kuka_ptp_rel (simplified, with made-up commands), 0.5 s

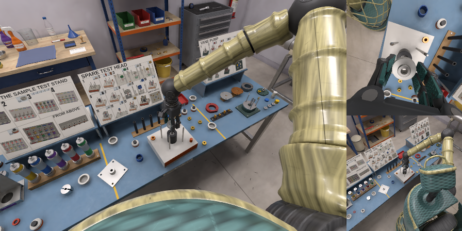R joints 116 35 39 116 -83 -51 -39, 649 -167 222, 0 0 -100, 96 29 0, 53. Torso joints 837. Head -16 48. Camera 126 -23 884, 64 -19 -74, -28 -96 0

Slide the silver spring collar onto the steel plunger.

PTP_REL {A1 -2.69, A2 -0.83, A3 -0.70, A4 -1.18, A5 -2.35, A6 1.78, A7 1.13}
GRIP(43.6)
SET_torso({t1 0.8})
